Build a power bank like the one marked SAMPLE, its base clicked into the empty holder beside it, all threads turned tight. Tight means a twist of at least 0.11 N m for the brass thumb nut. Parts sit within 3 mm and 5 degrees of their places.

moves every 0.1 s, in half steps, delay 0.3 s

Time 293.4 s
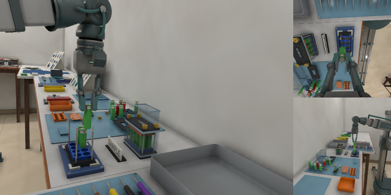C511 R467535377500600500413500451017e450481360

hold
R500502500
hold
hold
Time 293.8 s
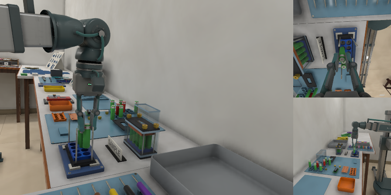C511 R467546377500600500413500451017e450492359

R498502501
hold
R496504502
R494506501
R493510499
R497516499
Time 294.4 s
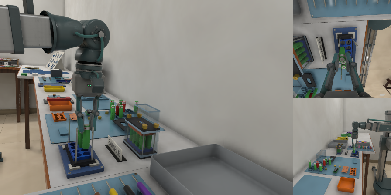C511 R467547377500600500413500451017e450492359

R499520498
R500522500
R500516500
hold
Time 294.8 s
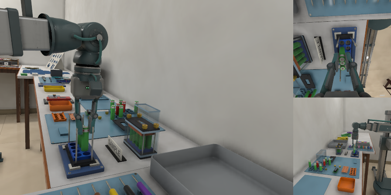C511 R466549377500600500413500451017e449494359

hold
hold
R500502500500500500515
hold
hold
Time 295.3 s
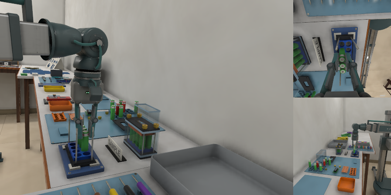C511 R466551377500600500413500451017e449496359

hold
hold
hold
R500484500
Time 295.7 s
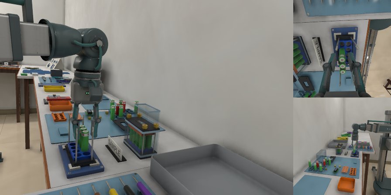C511 R466552377500600500413500451032e449496359

R499454503
R500430522
R500424554
R500440589
R498466613
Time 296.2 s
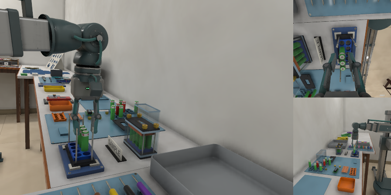C511 R466547377500600500413500451032e449494359

R497488624
R497504629
R498512631
R500514630
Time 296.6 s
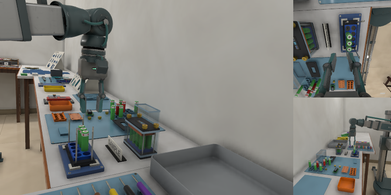C511 R466538393500600500413500451032e450485371

R499514628
R499514628
R497516629
R498516631
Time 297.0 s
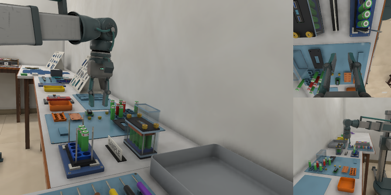C511 R466539416500600499413500451032e452485393

R498514631
R499514628
R499514628
R499514628
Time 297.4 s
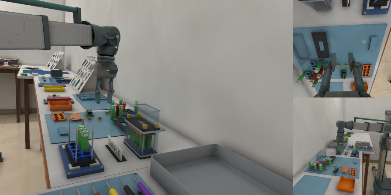C511 R465542439500600499413500451032e453487415

R497514629
R497514629
R497514629
R498514626
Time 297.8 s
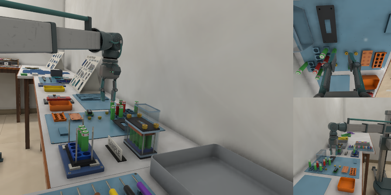C511 R465545462500600499413500451032e454489437

R499512614
R498510595
R501508564
R501504533
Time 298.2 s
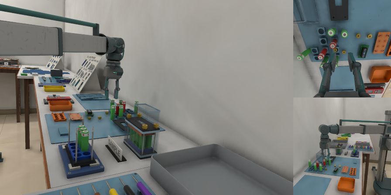C511 R465547484500600499413500451032e455491459

hold
hold
hold
hold
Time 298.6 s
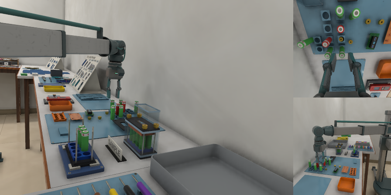C511 R465548495500600500413500451032e455493472

R497508504
R496518506
R498528505
R499530503
R500526500
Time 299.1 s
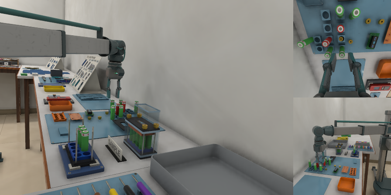C511 R465549495500600500413500451032e455493472

R500522500
hold
hold
hold
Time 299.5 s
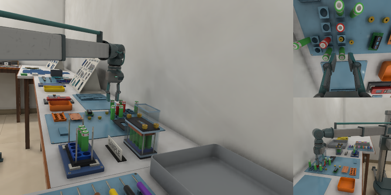C511 R464553496500600500413500451032e455497473

R500500500
hold
R500500500500500500480
hold
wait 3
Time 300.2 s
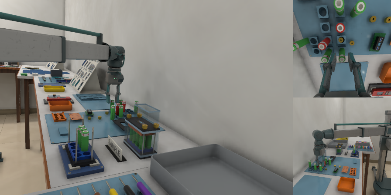C511 R464555496500600500413500451032e455499473

hold
R500494500
R500468500500500500493
R499436494
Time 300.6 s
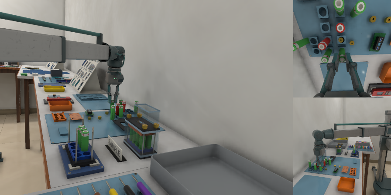C511 R464555496500600500413500451017e455499473

R501412470
R502406441
R505426408500500500504
R505452384
